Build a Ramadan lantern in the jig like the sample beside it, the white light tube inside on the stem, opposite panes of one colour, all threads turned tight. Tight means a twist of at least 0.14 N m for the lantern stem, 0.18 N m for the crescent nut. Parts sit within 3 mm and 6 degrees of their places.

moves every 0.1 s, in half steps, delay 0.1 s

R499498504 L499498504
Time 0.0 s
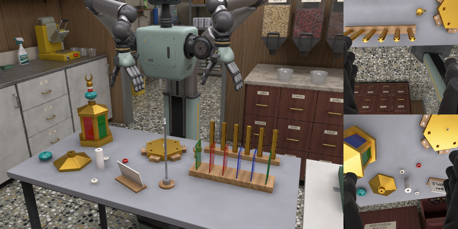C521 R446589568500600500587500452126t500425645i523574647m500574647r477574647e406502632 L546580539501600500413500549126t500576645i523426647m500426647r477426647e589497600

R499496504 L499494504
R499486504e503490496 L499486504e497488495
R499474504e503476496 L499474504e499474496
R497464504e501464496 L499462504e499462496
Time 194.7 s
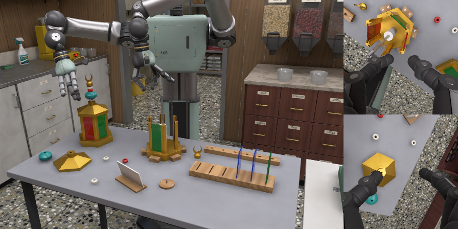C521 R403589530532590472514466407053t500464645i523603629m500535647r477603629e360527622 L474584546513599493403511476020t500520645i523397629m500482647r477402633e536488565

L603538440500418498500i500497498e562518468
L607536441500414498500r500497497
L607536441500414500500i500498498r500497497
L605534440500414500500r500497497
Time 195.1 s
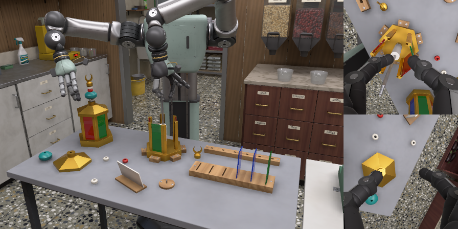C521 R403589530532590472514466407053t500464645i523603629m500535647r477603629e360527623 L495592533514599502434511426020t500520645i523398630m500482647r477400631e550492558

L607534439500414498500
L608534437500414498500
L606536438500416498500
L607538441500414498500e567544489
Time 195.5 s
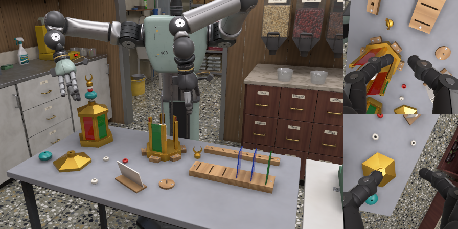C521 R403589530532590472514466407053t500464645i523603629m500535647r477603629e360527623 L518600520510599511493512401020t500520645i523397629m500482647r477400632e569502551

L605542442500414500500r500496496e564546492
L603546442500414500500e560552494
L603554444500414500500e556556495
L598554445500418500500
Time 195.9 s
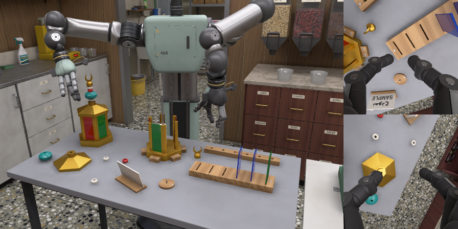C521 R403589530532590472514466407053t500464645i523603629m500535647r477603629e360527623 L540609507502599516554513417020t500520645i523397629m500482647r477400632e584512550

L585548453500428500500
L567540464500442500500
L540536480498466500500
L517532493498486500500
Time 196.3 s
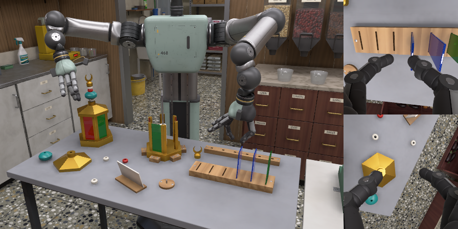C521 R403589530532590472514466407053t500464645i523603629m500535647r477603629e360527623 L558620496493599516590513457020t500520645i523397629m500482647r477400632e593523550

L502518500
hold
hold
hold
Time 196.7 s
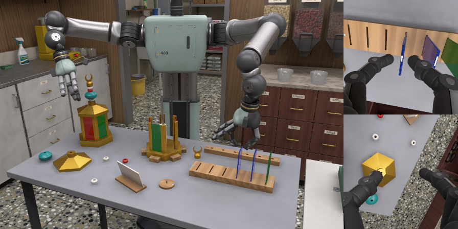C521 R403589530532590472514466407053t500464645i523603629m500535647r477603629e360527623 L560625495492599515592513463020t500520645i523397629m500482647r477400632e594526549

hold
hold
hold
L501498504
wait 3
L502512500t500496500m500504500r500497497
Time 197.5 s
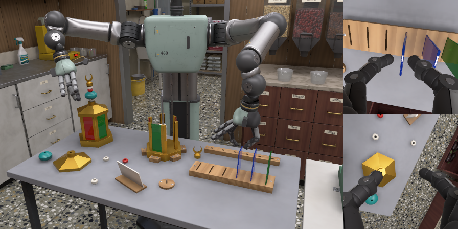C521 R403589530532590472514466407053t500464645i523603629m500535647r477603629e360527623 L560625495492599514592512463020t500520645i523397629m500482647r477400632e594526549

L502526498t500495500m500505500
L502526500t500495500m500506500
L502518502t500495500m500506500r500497497
Lt500495500m500506500
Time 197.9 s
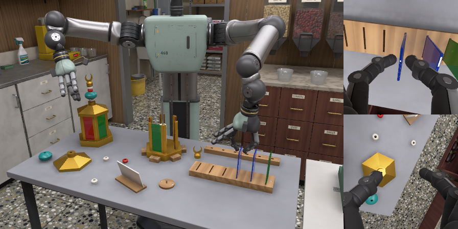C521 R403589530532590472514466407053t500464645i523603629m500535647r477603629e360527623 L560629495492599515592512463010t500515645i523397629m500487647r477401632e593529549

Lt500495500m500506500
L502498502t500495500m500506500
Lt500494500
Lt500492496i500502502m500513493r500498498
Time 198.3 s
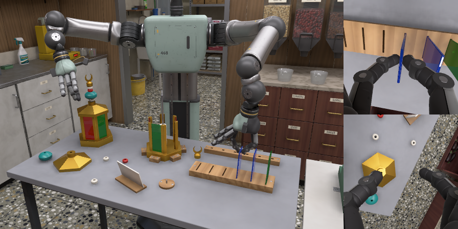C521 R403589530532590472514466407053t500464645i523603629m500535647r477603629e360527623 L560630495492599514592512463001t500510646i523397629m500492648r477401632e594529548

Lt500485492i500506505m500525485r500501500
Lt500479487m500534477r500504503
L502496502i500506505m500532478r500505504
L501478504t500479488i500506505m500533478r500504503
L499458504i500506505
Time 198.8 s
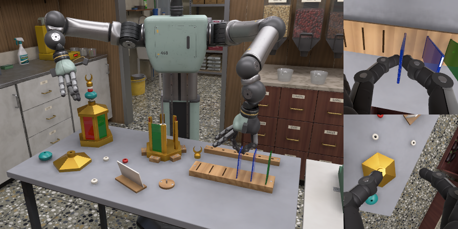C521 R403589530532590472514466407053t500464645i523603629m500535647r477603629e360527623 L560630495492599515592512463000t500509644i523403634m500494646r477408638e593529548

L488440502500502500500i500507505r500502501
L471430501500508500500
L439430500500516500500r500502501e449460491
L411434501500520500500i500502501r500504502e425460486
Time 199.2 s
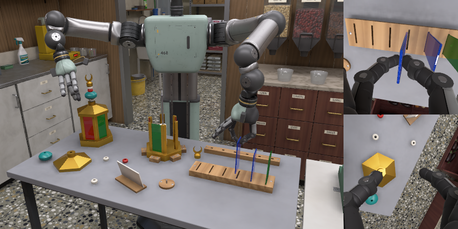C521 R403589530532590472514466407053t500464645i523603629m500535647r477603629e360527623 L557619495493599514591513461000t500509644i523410640m500494646r477411640e592523549

L397436509500524500500i500502501r500505503e416454490
L395438521500526500500i500503502r500505503e419450499
L398444538500526500500i500504502r500505502
L402448553500526500500
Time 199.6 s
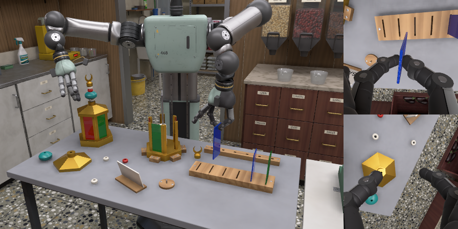C521 R402589530532590472514466407053t500464645i523603629m500535647r477603629e360527623 L536605496495599516583512445000t500509644i523413641m500494646r477415642e577513548

L410454566500524500500e453454514
L418456578500524500500i500502501r500504502e462450520
L430454590500526502500i500503501
L441456598500526502500
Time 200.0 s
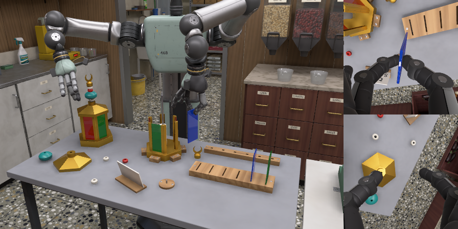C521 R403589530532590472514466407053t500464645i523603629m500535647r477603629e360527623 L515595509499599516571512431000t500509644i523417643m500494646r477420644e568502551

L450464593500520500500e486460522
L455476586500514500500i500503501e480464521
L459490578502508500500e484484510
L460502570e484502499
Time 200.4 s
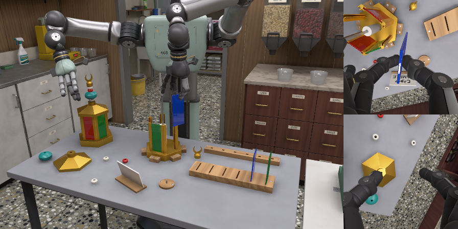C521 R403589530532590472514466407053t500464645i523603629m500535647r477603629e360527623 L503587529501599515559511420000t500509644i523420644m500494646r477423645e566494556

L472512548e487510494
L483516530
L493510515
L501504506
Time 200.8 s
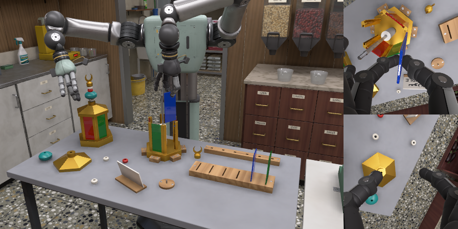C521 R402589530532590472513466407053t500464645i523603629m500535647r477603629e360527623 L496589540501599516558512420000t500509644i523422645m500494646r477423646e563495555

hold
hold
hold
L502500502
L502504502
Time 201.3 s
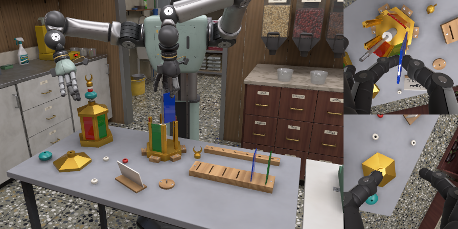C521 R403589530532590472514466407053t500464645i523603629m500535647r477603629e360527623 L496590540501599516558512420000t500509644i523422645m500494646r477423646e563496555

L504506503
L504508503
L504508503498502502500
L502508502
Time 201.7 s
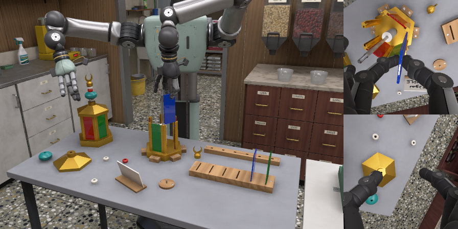C521 R403589530532590472513466407053t500464645i523603629m500535647r477603629e360527623 L496591540501599516558512420000t500509644i523422645m500494646r477423646e563496554

L502506502500500500500
hold
hold
hold
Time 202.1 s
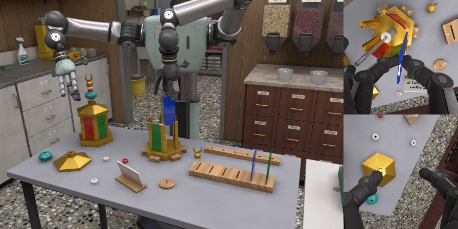C521 R403589530532590472514466407053t500464645i523603629m500535647r477603629e360527623 L496593540501599515558512419000t500509644i523422645m500494646r477423646e563497554

L504520503
L504544503
L502566502
L502576500
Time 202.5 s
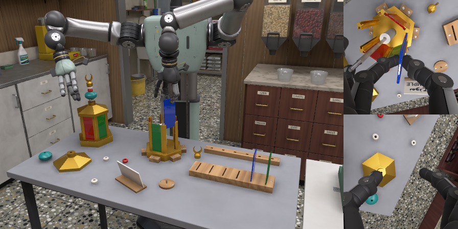C521 R403589530532590472514466407053t500464645i523603629m500535647r477603629e360527623 L496600540501599515558512419000t500509644i523422645m500494646r477423646e562502551

L504584503e486546477
L504580503e485544481
L502564502e486538486
L502546502
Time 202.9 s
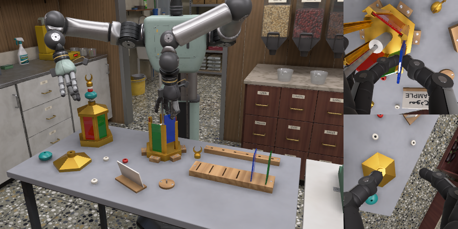C521 R403589530532590472514466407053t500464645i523603629m500535647r477603629e360527623 L496615540501599516558512419000t500509644i523422645m500494646r477423646e560510547

L502532502
L504522503
L504510501
hold
